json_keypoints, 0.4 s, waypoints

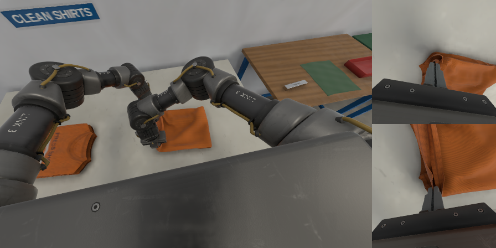R 374 86 64, 7 -1 -100, -7 -100 0, 2. L 586 74 63, -1 -17 -98, -7 -98 17, 2. Base. Head -12 62. Camera 113 -13 728, 46 -10 -88, -21 -98 0
{"right": {"points": [366.1, 86.2, 183.9, 374.8, 96.6, 64.2, 373.3, 74.5, 64.2]}, "left": {"points": [586.3, 94.7, 181.6, 584.8, 63.2, 65.3, 586.2, 84.7, 61.6]}, "base": [0.0, 0.0, 0.000], "head": [-0.209, 1.082]}

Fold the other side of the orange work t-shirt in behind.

{"right": {"points": [367.6, 92.7, 213.4, 376.3, 102.9, 93.7, 375.0, 81.1, 93.7]}, "left": {"points": [587.4, 99.7, 212.1, 585.5, 68.7, 95.7, 586.9, 89.6, 92.1]}}
